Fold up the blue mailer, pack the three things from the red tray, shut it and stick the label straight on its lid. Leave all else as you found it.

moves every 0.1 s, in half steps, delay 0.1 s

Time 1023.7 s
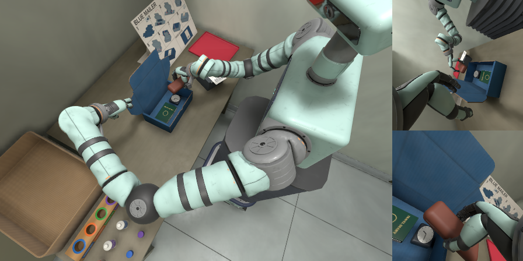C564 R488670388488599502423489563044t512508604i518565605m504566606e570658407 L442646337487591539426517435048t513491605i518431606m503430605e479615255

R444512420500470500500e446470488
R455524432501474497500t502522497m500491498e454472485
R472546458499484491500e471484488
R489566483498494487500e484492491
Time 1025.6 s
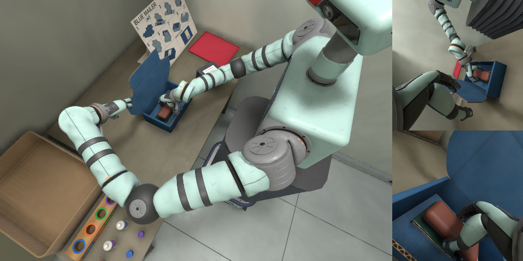C564 R476693372500600500411500546044t513508605i518565605m504566606e560653402 L442646337487591539426517435048t513491605i518431606m503430605e479615255

Rt501511499i500494499m500495499
Rt501500500i500499500m500499500
Rt500499500i500501500m500501500
Rt499499500i500502500m500502500
Rt499499500i500503500m500503500
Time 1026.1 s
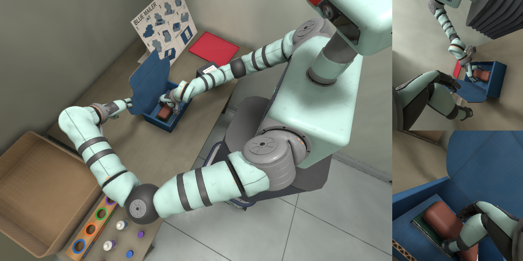C564 R476693372500600500411500546049t513506604i518567605m503568606e560653402 L442646337487591539426517435048t513491605i518431606m503430605e479615255

Rt500498500i500503500m500503500
Rt500495500i500507500m500508500
Rt500497500
Rt500499500m500504499
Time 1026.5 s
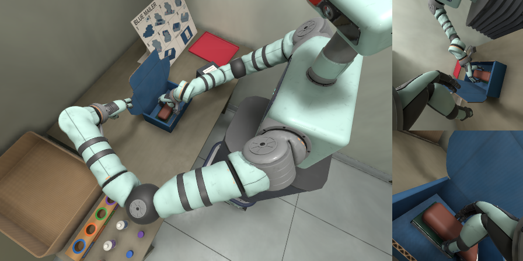C564 R476693372500600500411500546058t512502605i518573605m503574606e560653402 L442646337487591539426517435048t513491605i518431606m503430605e479615255

Rt500501500
hold
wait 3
R503482501t500505500i500495500m500495500
R503452501
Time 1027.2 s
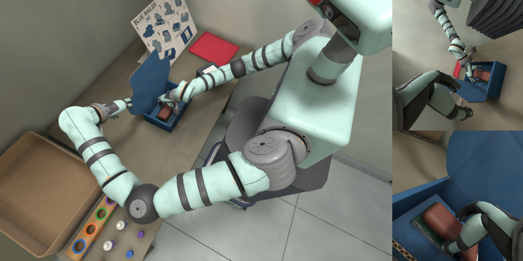C564 R476691372500600500411500546057t513504605i518574605m503574605e560653402 L442646337487591539426517435048t513491605i518431606m503430605e479615255

R503426501t500505500e488488503
R503408501500498500500t500508500i500494500m500498500e480482506
R504406507501490502500t500501500i500499500e479470526
R508416516505478504500i500501500e488466547
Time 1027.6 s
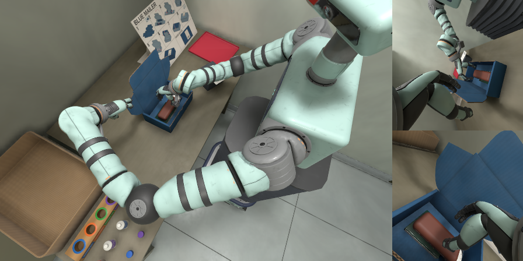C564 R476673372499600500409499542045t513511605i518567605m503570605e557649405 L442646337487591539426517435048t513491605i518431606m503430605e479615255

R514436524506470506500e505480547
R515458526506466506500t500499500e515490545
R515470526506464506500
R515476526507464507500
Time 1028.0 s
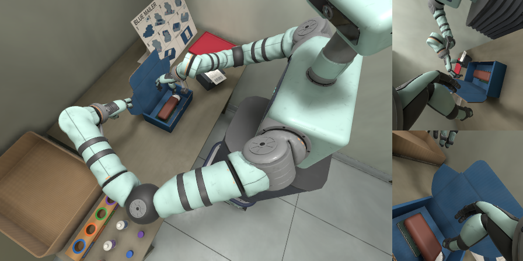C564 R479662378493600505401492514048t512509605i518570605m503570605e559646415 L442646337487591539426517435048t513491605i518431606m503430605e479615255

R515480526507466507500
R515482526506466506500
R515482526506466506500
R513482527506466506500
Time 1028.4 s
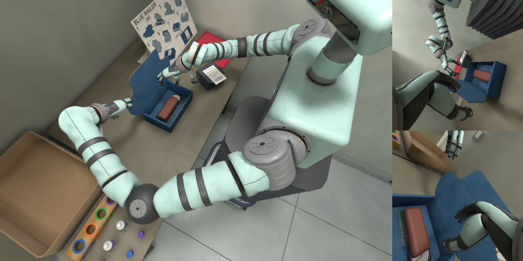C564 R481659383487599508401488491048t512509605i518570605m503570605e565642426 L442646337487591539426517435048t513491605i518431606m503430605e479615255

R513482527506464506500
R515480526506464506500
R516480528506466506500
R514482529504466507500
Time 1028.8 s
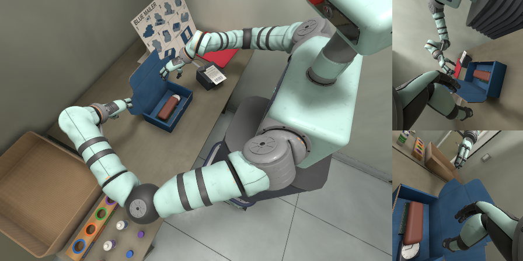C564 R483655389480598509408485464048t512509605i518570605m503570605e571637435 L442646337487591539426517435048t513491605i518431606m503430605e479615255

R513484527504464507500
R512482526507464507500
R508482526507466507500
R506486527506466506500
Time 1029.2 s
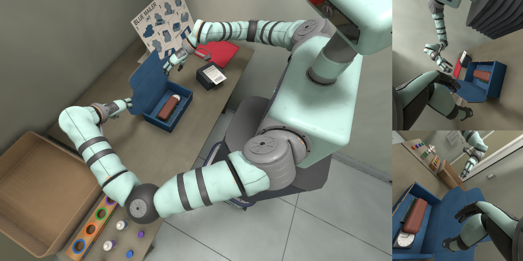C564 R485652395473596507422482440048t512509605i518570605m503570605e576632441 L442646337487591539426517435048t513491605i518431606m503430605e479615255

R503486527503464505500
R499486527503464505500
R496488527504464507500 L503498505500502500500
R493490526504464507500 L503498515500506500500
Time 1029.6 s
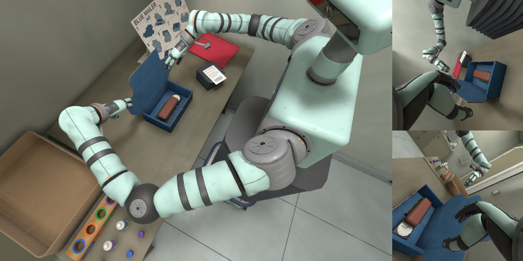C564 R485649401468595501443481420048t512509605i518570605m503570605e577628444 L442646338487591539426517435048t513491605i518431606m503430605e479615256

R489492527503464505500 L503498522500508500500
R486492526503464505500 L503498527500510500500
R485494524502464506500 L504498531500512500500
R482494524502464506500 L505500533500514500500
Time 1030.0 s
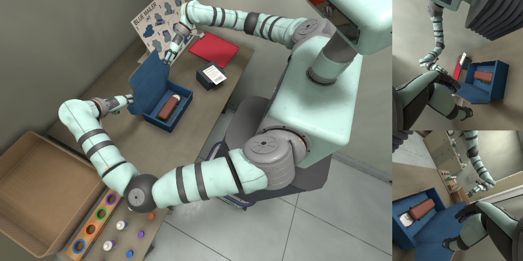C564 R481648407465593493468481407048t512509605i518570605m503570605e572626442 L442646344491591540421518441048t513491605i518431606m503430605e477615263

R482492524503464505500 L505498533500514500500
R482492524503464505500 L505498533500512500500
R482494524503466505500 L504498531501510502500
R482494524502468503500 L503498527499510503500
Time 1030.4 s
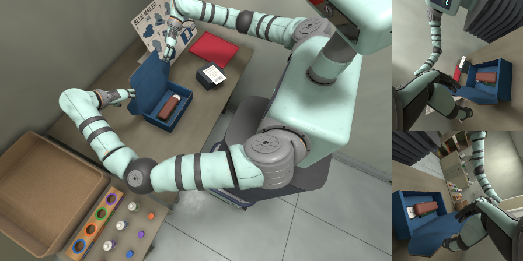C564 R476648412464592485495482402048t512509605i518570605m503570605e562622438 L442647351495591541416518449048t513491605i518431606m503430605e475615273

R486494522502472503500 L504498521498508501500
R489494517502478503500 L504498517500506500500
R496494508502486503500 L505496511500506500500
R501496502
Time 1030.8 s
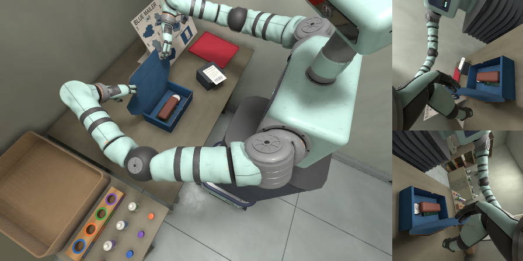C564 R473647416465591479513482402048t512509605i518570605m503570605e554616433 L443647355497591540413518454048t513491605i518431606m503430605e475613280

hold
hold
R503496498500500500500
L502498499
R502498499
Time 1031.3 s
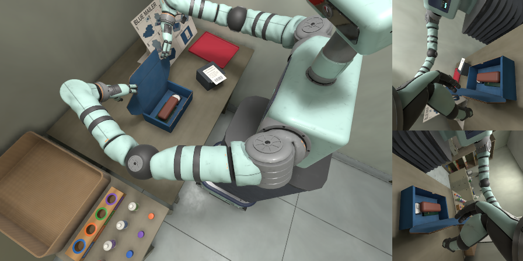C564 R473647416465591479514483402048t512509605i518570605m503570605e553616433 L443647355497591540413517454048t513491605i518431606m503430605e475613280

hold
hold
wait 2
R506496498 L504496499
hold
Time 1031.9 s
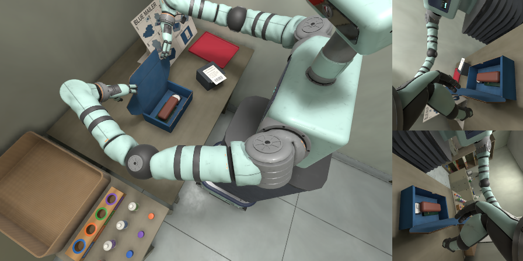C564 R473647416465591479514483402048t512509605i518570605m503570605e554616433 L443647355497591540413517454048t513491605i518431606m503430605e475613280

hold
hold
R505518497 L505518497
R507540496 L507538496500498500500
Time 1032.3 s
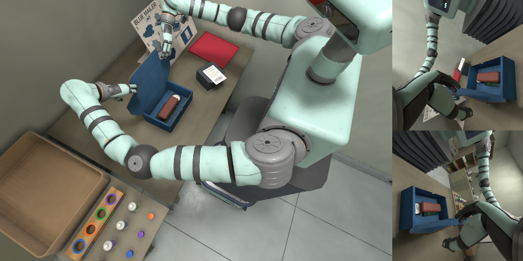C564 R474649416465591479514483402048t512509605i518570605m503570605e554618433 L443649355497591540413517454048t513491605i518431606m503430605e475614280

R508544494500506500500 L508542497500494500500
R507538493500514500500i500499500 L511538498501488502500t500499500
R509528492499522498500t500505500i500497500m500499500 L513530498500478500500i500501500m500501500
R511518491499528498500t500501500i500499500 L513520498501470497500e507518464
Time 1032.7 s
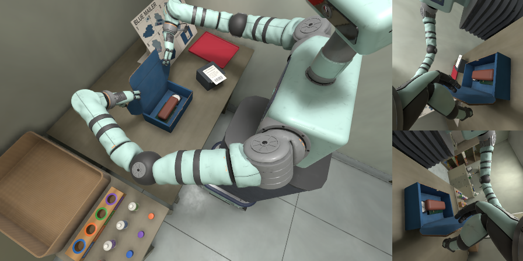C564 R475658414464591482504482402047t512510605i518569605m503569605e559625434 L444658355493592540418517446047t513490605i518431606m503430605e477621275

R512508492497532495500 L512506497498466494500e506510462
R512500492494534494500i500499500m500498500 L512498497497466492500i500502500m500503500e506508465
R510496493493534493500t501507499i500495500 L512496497498466489500t501491499i500505499m500503499
R508494494493534493500t502516498i500490499m500496499 L509494496499466488500t502481497i500511499m500507499
